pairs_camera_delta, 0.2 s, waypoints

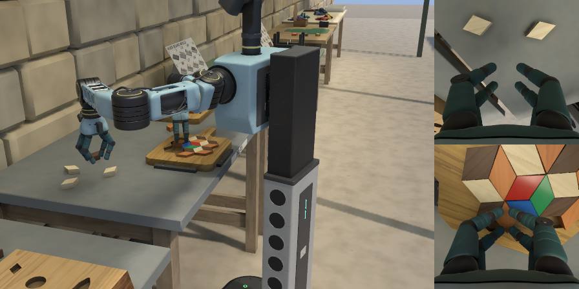R -139 -23 1826, 1 94 35, 16 35 -92, 6, tips 19 -12 129, 19 11 130, -19 11 129, -19 -11 130. L -384 37 1504, 2 93 35, 75 -25 62, 31, tips 18 23 131, 19 -24 131, -19 -23 131, -19 23 131. Base. Camera 672, -1 -94 -35

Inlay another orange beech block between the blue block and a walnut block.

R: position x=+1 y=-5 z=-1 rotation rx=+0.0 ry=+0.0 rz=+0.0 grip=+26 thumb thumb_x=-1 thumb_y=-13 thumb_z=+2 index index_x=+0 index_y=+14 index_z=+1 middle middle_x=+0 middle_y=+14 middle_z=+2 ring ring_x=+0 ring_y=-14 ring_z=+2 | L: position x=-30 y=+9 z=+8 rotation rx=-0.7 ry=-29.6 rz=-11.0 grip=-8 thumb thumb_x=+0 thumb_y=-3 thumb_z=-1 index index_x=+0 index_y=+2 index_z=+0 middle middle_x=+0 middle_y=+2 middle_z=+0 ring ring_x=+0 ring_y=-1 ring_z=+0 | base forward=+0 left=+0 turn_left=+0.0
